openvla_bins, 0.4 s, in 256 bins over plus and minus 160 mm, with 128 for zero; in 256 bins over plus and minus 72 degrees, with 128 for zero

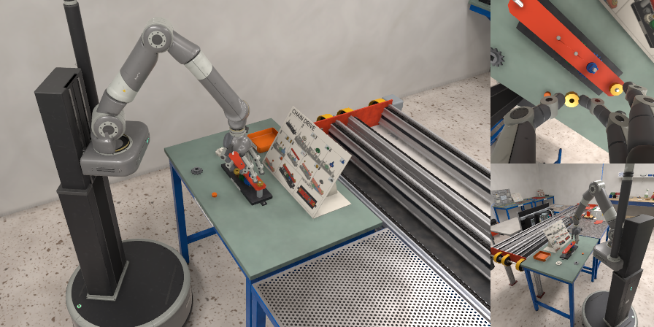R -33 21 1997, -1 80 60, 90 26 -34, 22, tips 0 -25 175, 30 97 176, 0 21 178, -30 95 177. Base. Camera 1352, 0 -80 -60

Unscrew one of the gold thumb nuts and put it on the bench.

131 164 120 128 175 163 12 128 128 128 128 128 128 128 128 128 128 128 128 128 128 128
